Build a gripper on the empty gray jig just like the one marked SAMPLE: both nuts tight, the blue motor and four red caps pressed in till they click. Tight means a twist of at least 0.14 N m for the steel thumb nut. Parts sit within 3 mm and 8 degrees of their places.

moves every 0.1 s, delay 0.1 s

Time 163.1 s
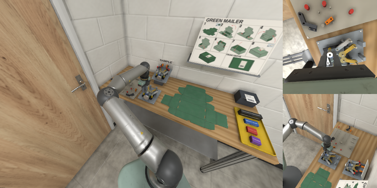C544 R505641405500600500578500562019e457582328 E479544

R499500501500553500500
R499500501501553500500e496513502
R499500501501549500500
R499500501500531500500
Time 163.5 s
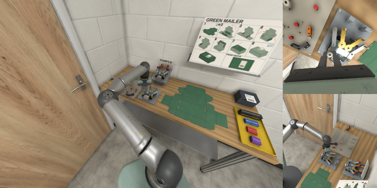C544 R505641405500600500599500487019e456587329 E479544

hold
hold
hold
R499500501500500500510
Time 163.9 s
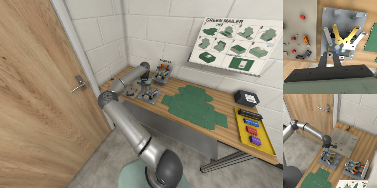C544 R505641405500600500595500469019e456588329 E479544

R499500501500500500508
hold
hold
R501500500500487500500e500500500
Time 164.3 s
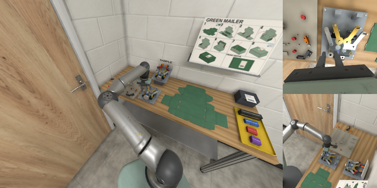C544 R504641405500600500595500469027e456588329 E479544

R501500500500466500500
R501500500500452500500e502491498
R500500499500448500500
R500500500500447500500e503488497
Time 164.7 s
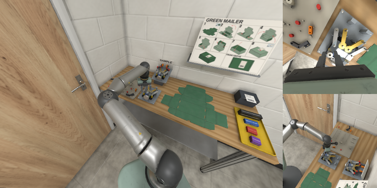C544 R505641405500600500595500531027e457584329 E479544

R500500500500446500500
R500500500500447500500e504487497
R500499499500447500500
R500500500500447500500e505487498
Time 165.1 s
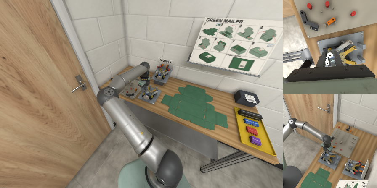C544 R505641405500600500542500591027e459578327 E479544

R500500501500447501500
R500500500500447500500e507487498
R500499500500447500500
R499500500500447500500e507487498
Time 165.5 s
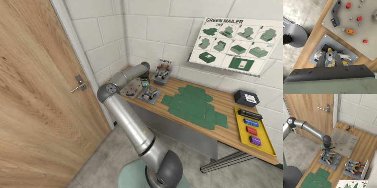C544 R505641405500600500464500593027e462572326 E479544

R500500500500447500500
R500500500500447500500e509486498
R501499500500447500500
R500500500500447500500
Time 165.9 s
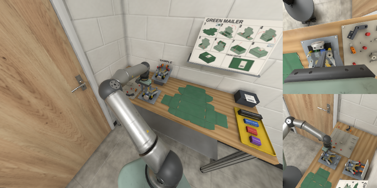C544 R505641405500600500407500538027e466566325 E479544

R500500500500447500500e511486498
R500500500500447500500
R500500500500447500500e512486498
R500499500500447500500
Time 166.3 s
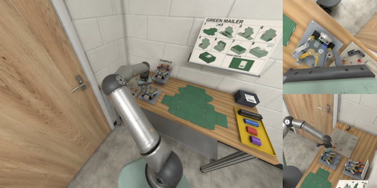C544 R504641405500600500409500459027e471559325 E479544

R500500500500447500500e514487498
R500500500500447500500
R500500500500447500500
R500499500500447500500e514488499
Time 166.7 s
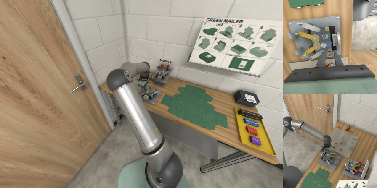C544 R504641405500600499467499406027e479553324 E479544

R500499500501447500500
R499500500500447500500
R501500500500447500500e515491500
R500500500500447500500
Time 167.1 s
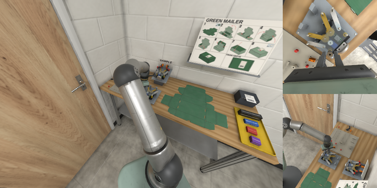C544 R504641405500600500546500411027e485549324 E479544

R500500499500447500500
R501500500500459500473e512494500
R500500500500481500500
R499500500
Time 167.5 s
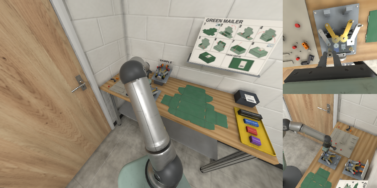C544 R505641405500600500587500450019e490546324 E479544

hold
R499500500500512500500
R499500500500534500500e489505499
R499500500500549500500
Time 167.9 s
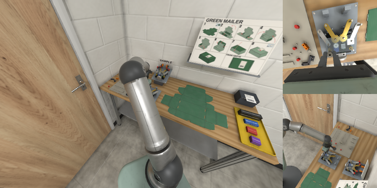C544 R505641405500600500573500431018e488547324 E479544

R499500500500553500500e483509499
R499500500500553500500
R499500500500553500500e483511500
R499500500500553500500
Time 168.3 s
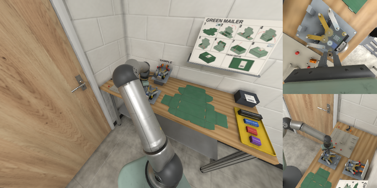C544 R505641405500600500500500400018e481551324 E479544

R499500500500553500500e482512500
R499501500500553500500
R499500500500553500500e484514500
R499500500500553500500
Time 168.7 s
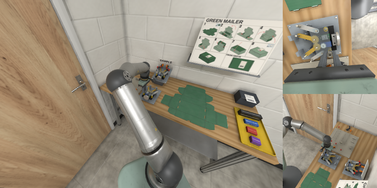C544 R505641405500600500428500431018e474557324 E479544

R499500500500553500500e485515501
R499500500500553500500
R499500500500553500500
R499501500500553500500e486516502
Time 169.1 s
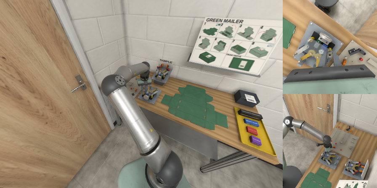C544 R505641405500600500400500504018e468562325 E479544

R499500500500553500500
R499500500500553500500e488517502
R499500500500553500500
R499500500500553500500e491516503
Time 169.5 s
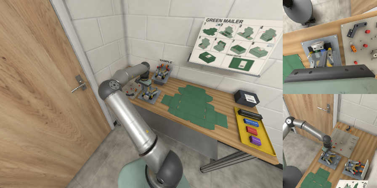C544 R505641405500600500434500575018e463569326 E479544

R499500500500553500500
R499500500500553500500e492515503
R499500500500553500500
R499500500500553500500e494514503
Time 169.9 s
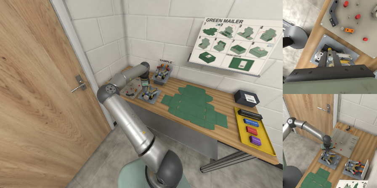C544 R505641405500600500509500600018e459576327 E479544

R499500500500553500500
R499500500500553500500e495515503
R499500500500553500500
R499500500500553500500e496513503
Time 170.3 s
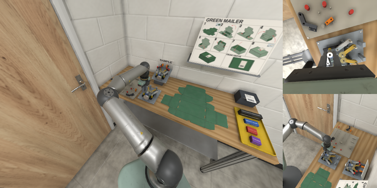C544 R505641405500600500578500562018e457582328 E479544

R499500500500553500500
R499500500500553500500e496513502
R499500500500553500500
R499500500500542500500
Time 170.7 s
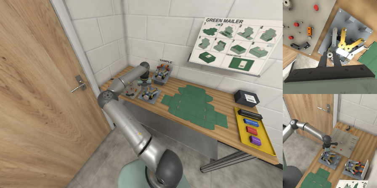C544 R505641405500600500599500486018e456587329 E479544

R499500500500520500500e498505500
hold
hold
hold
